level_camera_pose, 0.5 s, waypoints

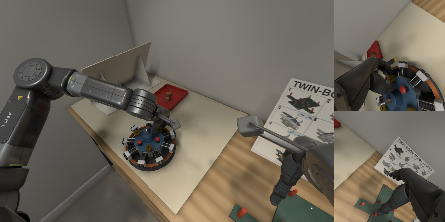R 217 324 136, 0 100 0, 67 0 74, 96, tips 15 -12 123, 21 106 124, 4 106 125, -13 107 122, -28 104 102. L -68 461 395, -23 97 2, -50 -10 -86, 21, tips 13 -28 125, 24 -67 125, 7 -61 126, -10 -40 66, -21 -39 60. Base. Camera 1398, -5 68 73, 100 8 0
R554581284500600500567500574096t500500500i500500500m500500500r500500500l500500500 L483615349477597502450490414021t500500500i500500500m500500500r500500500l500500500 B500500500

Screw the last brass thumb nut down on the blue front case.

L483615348487597519402490486002t502484496i499508498m500507497r500500495l500500497
